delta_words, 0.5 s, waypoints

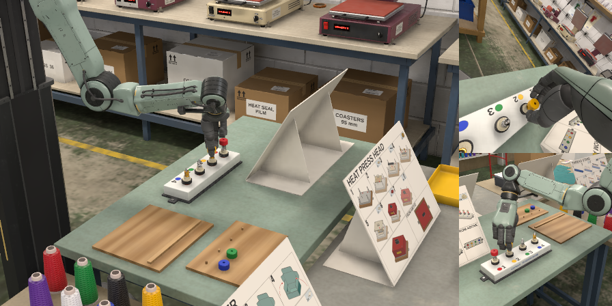R -71 891 1887, 1 100 0, -1 0 100, 31, tips 20 31 149, 31 81 150, 8 81 149, -13 48 80. Base. Camera 988, -1 43 90, 100 2 0

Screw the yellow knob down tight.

R right 1 up 2 ccw 10 tipleft 1 open 1t500500500m500500500r500500500 B500500500
